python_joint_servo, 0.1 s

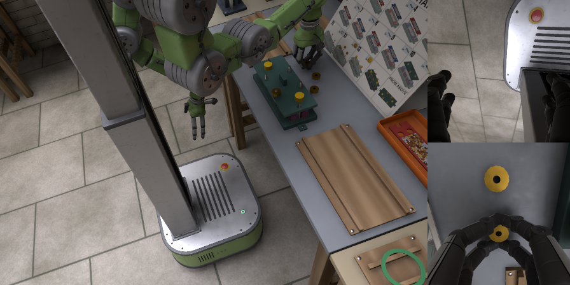R joints -31 2 62 26 144 110 -4, 492 48 814, 0 0 -100, -100 1 0, 0, tips 20 -1 145, 18 5 145, -18 3 144, -18 -3 145. L joints -17 -29 -6 82 17 -74 129, 66 215 525, -24 12 -96, -2 -99 -12, 126, tips 18 74 147, 18 -74 147, -18 -74 147, -18 74 147. Torso joints 721. Base. Camera 21 -769 1601, 7 62 -78, 94 -30 -15
right.servo_j([-0.539, 0.031, 1.089, 0.462, 2.514, 1.925, -0.076])
right.gripper.move(0.000)
right.move_thumb(0.020, -0.001, 0.145)
right.move_index(0.018, 0.005, 0.145)
right.move_middle(-0.018, 0.003, 0.144)
right.move_ring(-0.018, -0.003, 0.145)
left.servo_j([-0.291, -0.511, -0.100, 1.430, 0.303, -1.287, 2.252])
left.gripper.move(0.126)
left.move_thumb(0.018, 0.074, 0.147)
left.move_index(0.018, -0.074, 0.147)
left.move_middle(-0.018, -0.074, 0.147)
left.move_ring(-0.018, 0.074, 0.147)
torso.move(0.721)
base.move(0.000, 0.000, 0.000)

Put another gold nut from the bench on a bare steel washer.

right.servo_j([-0.540, 0.027, 1.108, 0.461, 2.504, 1.945, -0.086])
right.move_thumb(0.018, 0.007, 0.141)
right.move_index(0.018, -0.009, 0.138)
right.move_middle(-0.018, -0.009, 0.138)
right.move_ring(-0.018, 0.009, 0.138)
